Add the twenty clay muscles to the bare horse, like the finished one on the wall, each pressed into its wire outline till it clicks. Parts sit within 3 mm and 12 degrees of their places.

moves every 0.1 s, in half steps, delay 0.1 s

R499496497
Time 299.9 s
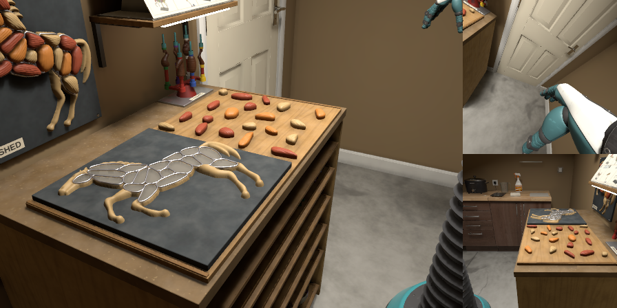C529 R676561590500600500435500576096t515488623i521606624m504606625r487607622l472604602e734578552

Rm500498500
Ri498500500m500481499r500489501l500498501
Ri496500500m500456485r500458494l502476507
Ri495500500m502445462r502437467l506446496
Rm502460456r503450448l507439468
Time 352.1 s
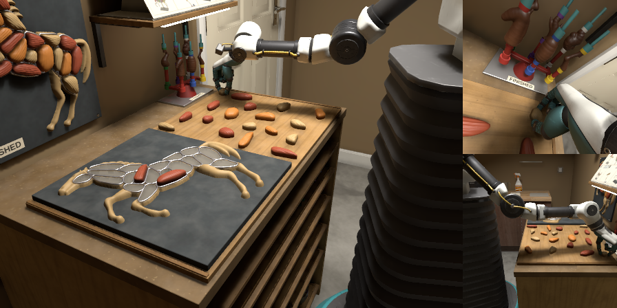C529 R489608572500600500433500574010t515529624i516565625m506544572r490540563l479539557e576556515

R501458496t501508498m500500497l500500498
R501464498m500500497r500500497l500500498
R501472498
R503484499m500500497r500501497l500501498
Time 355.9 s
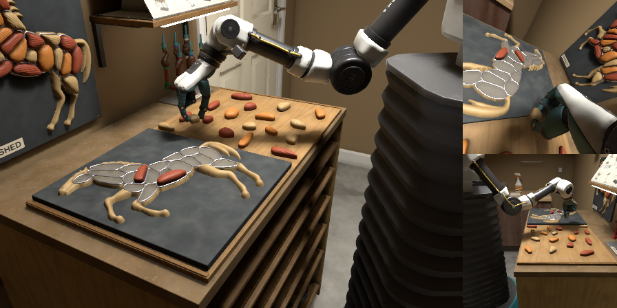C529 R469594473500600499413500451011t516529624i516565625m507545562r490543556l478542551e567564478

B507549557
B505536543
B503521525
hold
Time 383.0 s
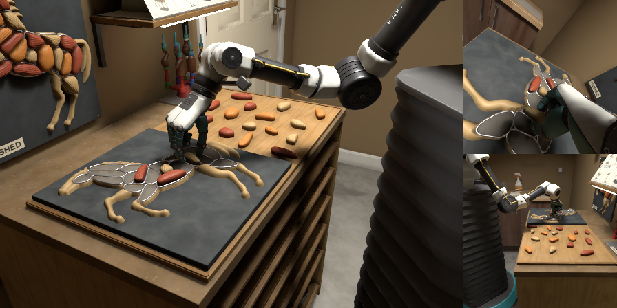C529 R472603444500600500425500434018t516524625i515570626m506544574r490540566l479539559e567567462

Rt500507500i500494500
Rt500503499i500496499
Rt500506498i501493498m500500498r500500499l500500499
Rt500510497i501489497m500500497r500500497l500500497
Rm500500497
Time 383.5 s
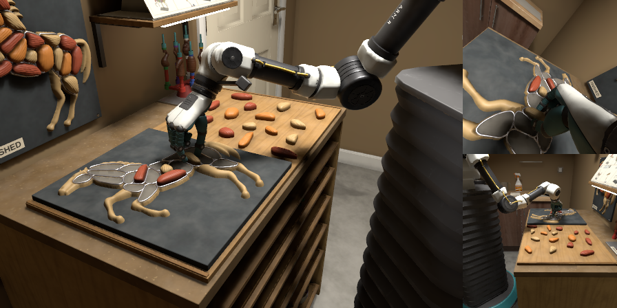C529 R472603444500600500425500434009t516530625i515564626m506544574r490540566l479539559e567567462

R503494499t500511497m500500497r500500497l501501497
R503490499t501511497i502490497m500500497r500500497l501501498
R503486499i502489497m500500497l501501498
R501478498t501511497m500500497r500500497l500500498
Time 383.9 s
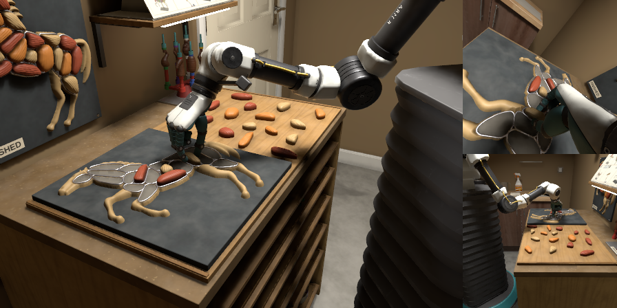C529 R472602444500600500425500434007t515531624i515564626m506544570r490540562l479540555e567567462

R501462498m500500497l500500498
R503452499t500505499i500495499m500500497r500501497l500500498
R503464499t499493502i499507502m500500503r500500504l500499503
R503482499
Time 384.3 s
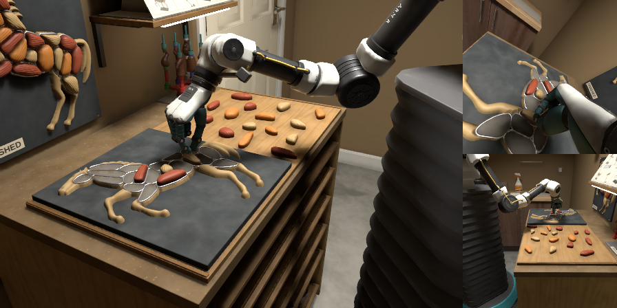C529 R472597444500600500425500434000t516540622i517554623m506544566r490540559l479540553e566566464

R501496498r500500504
Ri499502501m500500502r500500502l500500502
Rm500500502r500500502
Rm500500502r500500502l500500502 B498499500
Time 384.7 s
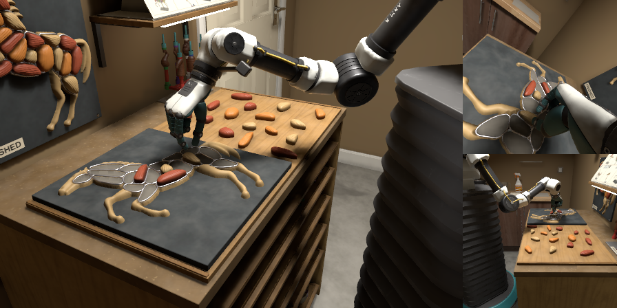C529 R472595444500600500425500434004t515533624i516561625m506544570r490540563l478539557e565566464

Rm500500502r500500502 B492496500
Rm500500502l501500502 B484492500
B476487501
Rm500500502 B468483501
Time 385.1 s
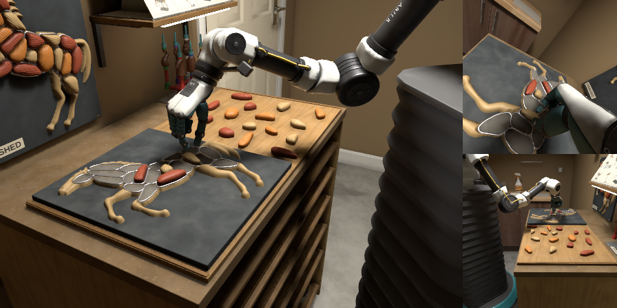C529 R474595445500600500425500434005t515533624i515562626m507544573r490540566l478539559e568566466

B461480501
B457478501
B455476501
B455476501
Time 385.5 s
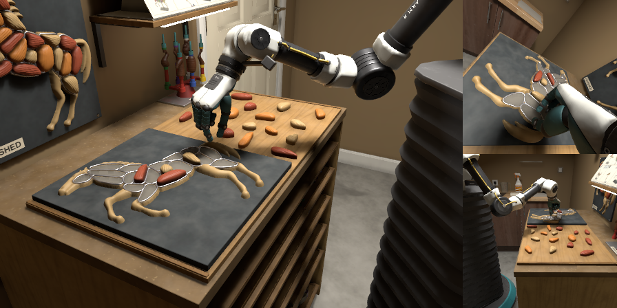C529 R488595456500600500425500434005t515533624i515562626m507544575r490540566l479539560e582566477

B455477501
B457478501
B462480501
B468483501
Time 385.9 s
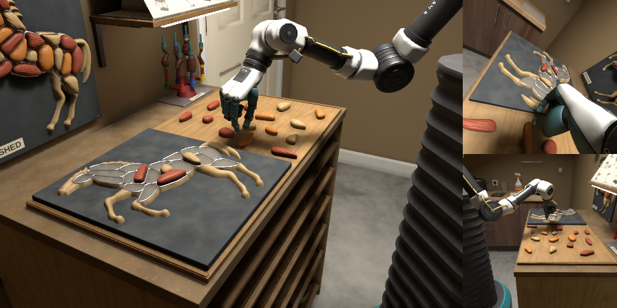C529 R504595468500600500425500434005t515533624i515561626m507544575r490540566l479539560e597566489

B476487501
B483491500
hold
hold
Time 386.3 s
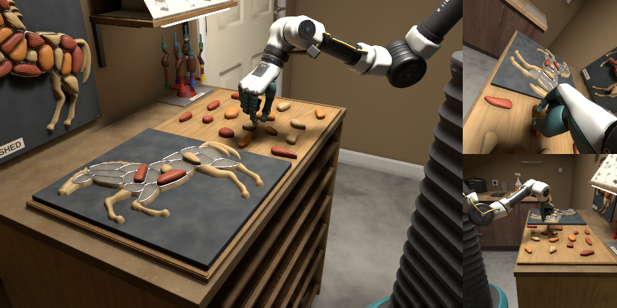C529 R514595476500600500425499434005t515533624i515561626m507544575r490540566l479539560e606566496

hold
hold
hold
hold
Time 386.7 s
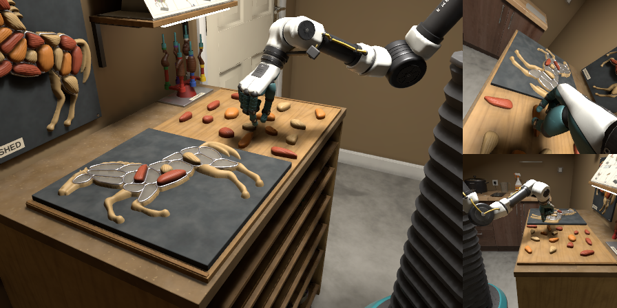C529 R513595475500600500425500434005t515533624i515561626m507544575r490540566l479539560e607566496

hold
hold
hold
R507484503500494500500
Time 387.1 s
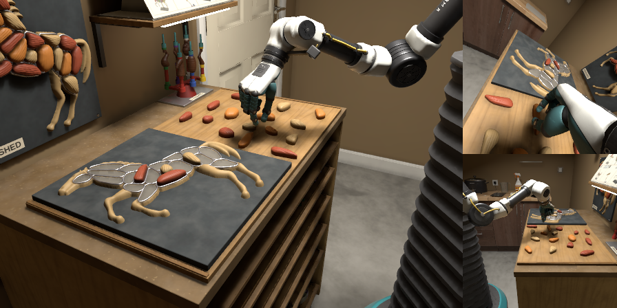C529 R514595476500600500425500434005t515533624i515561626m507544575r490540566l479539560e607566497

R515470510502484501500
R532456527502466501500
R545454539500452500500
R557452552500440500500
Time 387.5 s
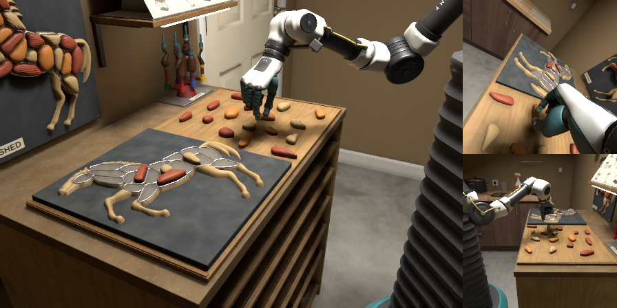C529 R516591478500600500432500427005t515533624i515561626m507544575r490540566l479539560e607564502

R561456554500434500500
R562458556500430500500
R563464554499430497500
R558472550499434497500
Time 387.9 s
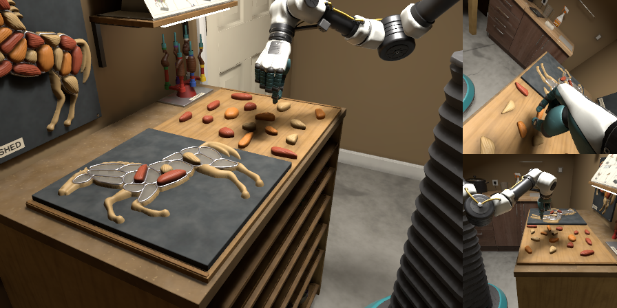C529 R527583488499600501467500406005t515533624i515561626m507544575r490540566l479539560e608553522

R553480546499442497500
R543486538498452499500
R535492531500462500500
R524496520500472500500
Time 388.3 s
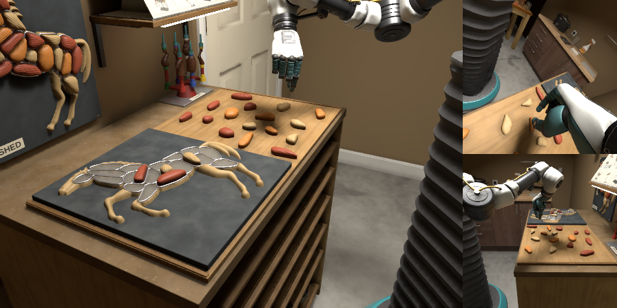C529 R536579498499600500506500400005t515533624i515561626m507544575r490540566l479539560e609544532

R516498513501482498500
R509498505
R504498500
R503496499500498500500
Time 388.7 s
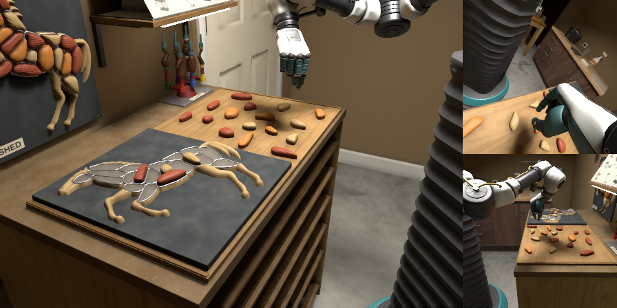C529 R540579501500600500519500402005t515533624i515561626m507544575r490540566l479539560e609542533

hold
R501496498
hold
B501503498
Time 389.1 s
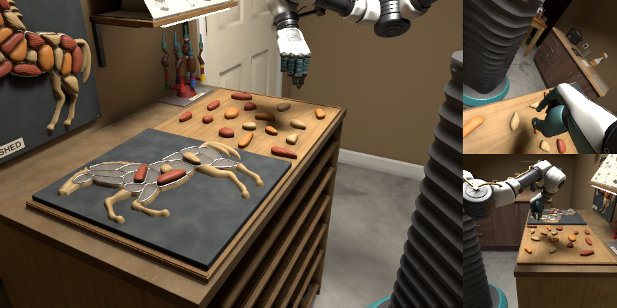C529 R540579501500600500520500402005t515533624i515561626m507544575r490540566l479539560e609542533

B504510493
B508522484
B512534476
B516545468
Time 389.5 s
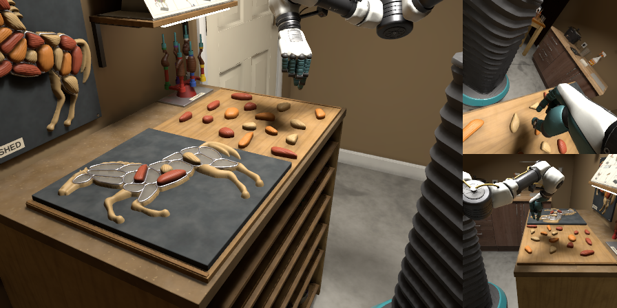C529 R541579500500600499517499401005t515533624i515561626m507544575r490540566l479539560e611542530

B519552463
B522559458
B524563455
B525565453
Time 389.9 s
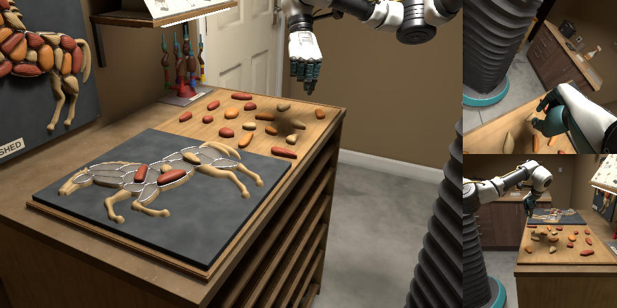C529 R546579486500600500506500400005t515533624i515561626m507544575r490540566l479539560e617542512

B524563454
B523560456
B521555460
B519549465
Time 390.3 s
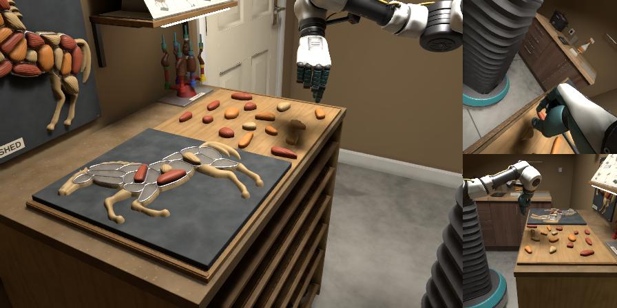C529 R548579473500600500493500400005t515533624i515561626m507544575r490540566l479539560e623542489

B514539472
B510529479
B506517487
hold
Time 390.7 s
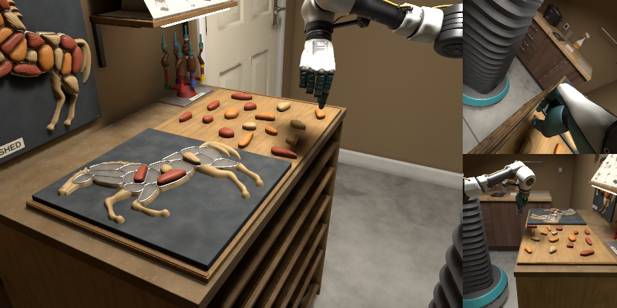C529 R549579465500600500486500401005t515533624i515561626m507544575r490540566l479539560e625542473

hold
hold
hold
hold
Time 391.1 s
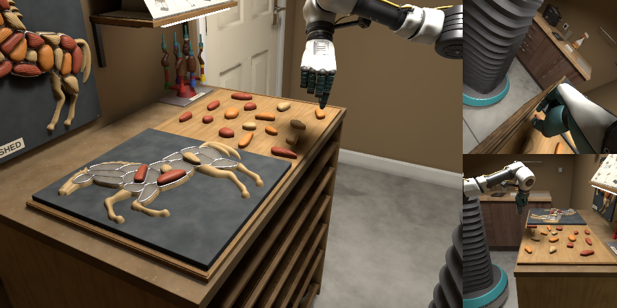C529 R550580466500600500485499401005t515533624i515561626m507544575r490540566l479539560e625542472

hold
hold
hold
hold
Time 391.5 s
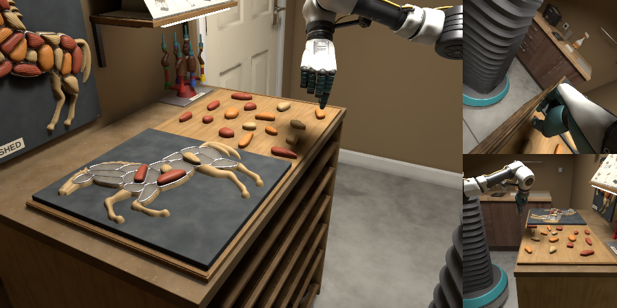C529 R549579464500600500486500401005t515533624i515561626m507544575r490540566l479539560e625542471

hold
hold
R493496497500508500500t500496500i500503499
R484496496500516500500t500484500i500515499
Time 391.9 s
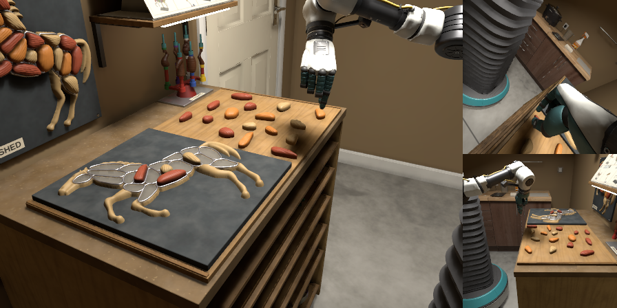C529 R549579465500600500485500401005t515533624i515562626m507544575r490540566l479539560e625542472

R475498497500526500500t500473500i500527500
R471498497500536500500t500476500i500524500
R463498501500548500500
R458500503502558501500
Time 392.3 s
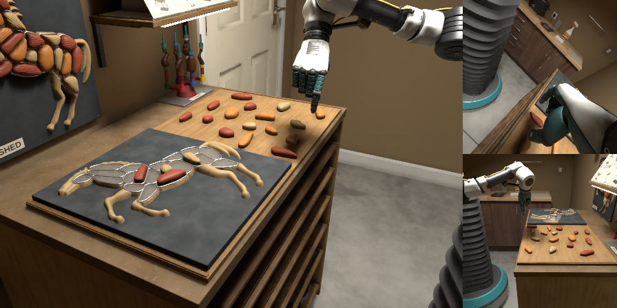C529 R544579465500600500467500406044t515507624i515587625m507544575r490540566l479539560e625543471

R457502507502566501500
R458502508500570500500
R465502514500570500500
R470502516500570500500
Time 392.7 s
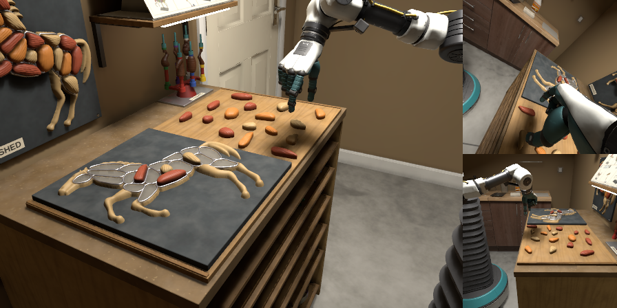C529 R536580467501600500431500428048t515504624i515590625m507544575r490540566l479539560e627544470

R477504521502570501500
R482504523501570503500
R487504527502570501500
R492504531500572500500
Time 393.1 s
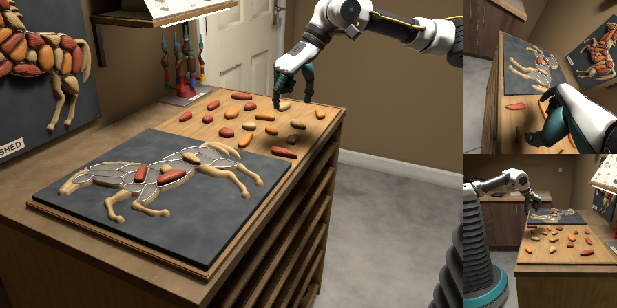C529 R532581471500600500406500466048t515504624i515590625m507544575r490540566l479539560e631546469

R500504534500570500500
R506508539500570500500
R513508544502570501500
R516510547502572501500
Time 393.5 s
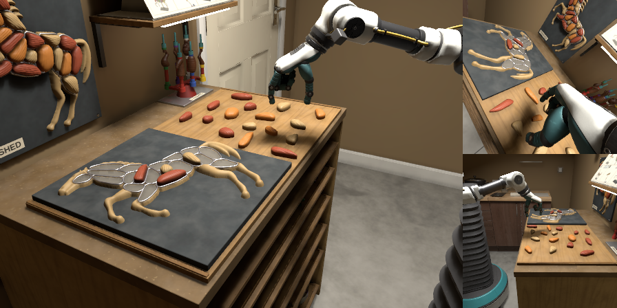C529 R532583478500600500401500511048t515504624i515590625m507544575r490540566l479539560e634550466

R523512552500572500500
R528514556500570500500
R534516561501570498500
R540518563501570498500
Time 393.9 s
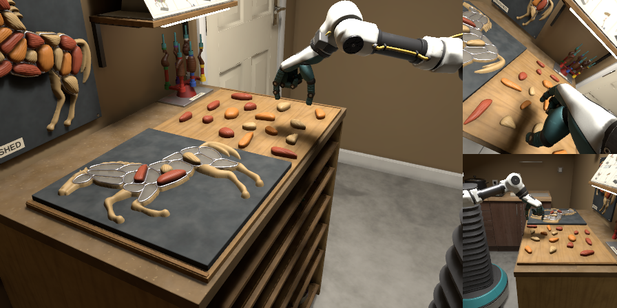C529 R537586489500600499416500555048t515504624i515590625m507544575r490540566l479539560e635553462

R548520566501572498500
R552522570500572500500
R559526574502570501500
R563528576503570499500
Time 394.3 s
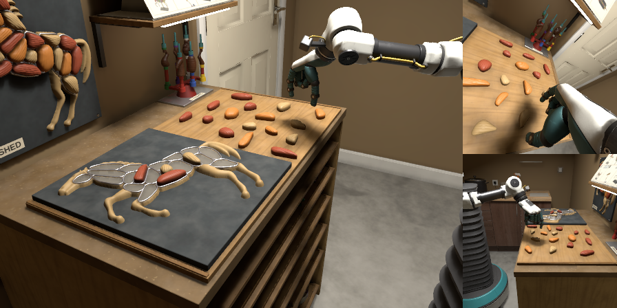C529 R545590502500600499450501587048t515504624i515590625m507544575r490540566l479539560e636554462

R564534574501564498500
R560536566500558500500
R551534556500546500500
R543530544501536498500
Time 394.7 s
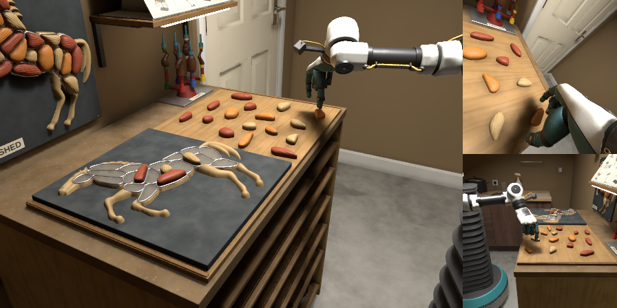C529 R557597516500600499489500599048t515504624i515590625m507544575r490540566l479539560e637552463

R528522528501524498500
R515516512
R504508501502504501500
hold
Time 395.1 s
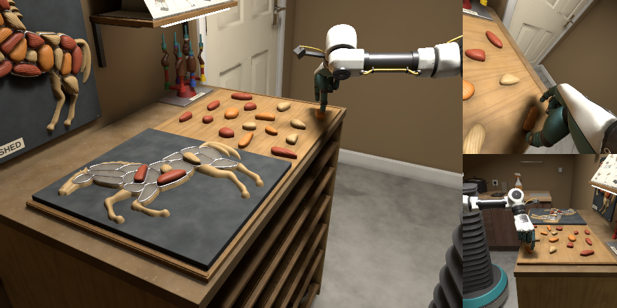C529 R562602521500600500503500600048t515504624i515590625m507544575r490540566l479539560e636553463

hold
hold
R499506497500502500500
R500516496
R500524496
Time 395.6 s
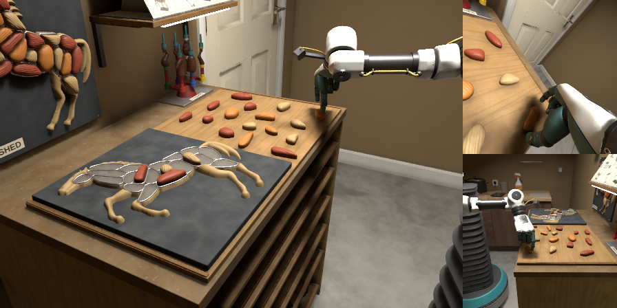C529 R562602521500600500503500600048t515504624i515590625m507544575r490540566l479539560e636553462

R501526496
R501522498
R501514498
hold
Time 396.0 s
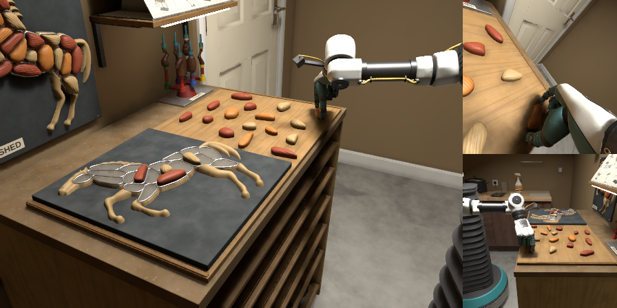C529 R562608521500600500504500600048t515504624i515590625m507544575r490540566l479539560e635556460

R499500497500500500500
hold
hold
hold
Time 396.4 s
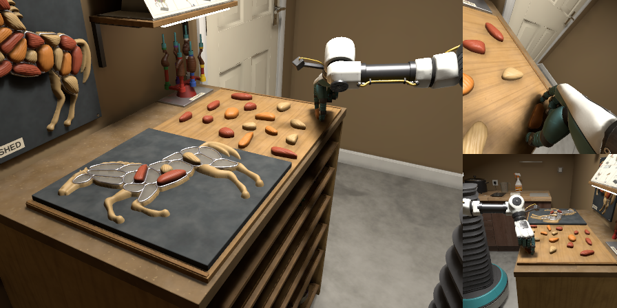C529 R562609521500600500504500600048t515504624i515590625m507544575r490540566l479539560e634556459

Rt500506500i500494500
hold
Rt500506500i500494500
Rt500505500i500494500
Rt500504500
Rt500499500i500499500
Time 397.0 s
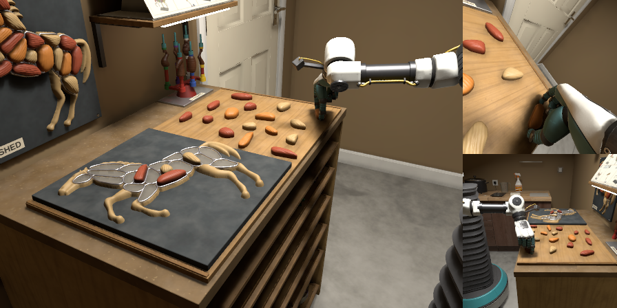C529 R562609521500600500504500600038t515510624i515583625m507544575r490540566l479539560e634556459

Rt500504500i500496500m500500499r500500499l500500499
Rt500507500i500493500m500500497r500500497l500500497
R501490498t500508500
R501478498t501508500i501493500m500500497r500500497l501500497
R501466498i501492500m500500497r500500497
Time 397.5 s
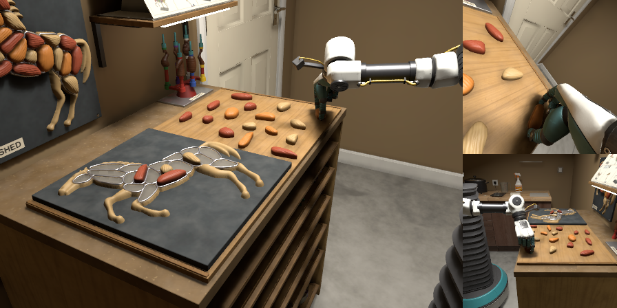C529 R562608521500600500504500600036t515511624i515581625m507544572r490540563l479539557e634556459

R499458497m500500497r500500497l500500498
R501460498t500507499m500500497r500500497l500500498
R501468498
R501480498m500500497r500501498l500501498
